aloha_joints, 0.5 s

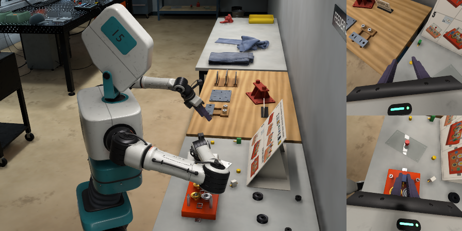R joints 76 38 -98 116 -121 49 26, 435 -2 75, 27 49 -83, 88 -48 0, 15. L joints 72 64 -74 102 -125 69 54, 594 379 160, 56 12 -82, 21 -98 0, 54. Torso joints 405. Base. Camera -121 -1372 1059, 26 87 -43, 95 -31 -3
[1.253, 1.121, -1.286, 1.783, -2.184, 1.205, 0.936, 0.42, 1.333, 0.663, -1.712, 2.030, -2.116, 0.848, 0.446, 0.11, 0.405, 0.000, 0.000, 0.000]

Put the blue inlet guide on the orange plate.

[1.253, 1.121, -1.286, 1.783, -2.184, 1.204, 0.936, 0.42, 1.313, 0.667, -1.714, 2.029, -2.152, 0.840, 0.462, 0.00, 0.405, 0.000, 0.000, 0.000]
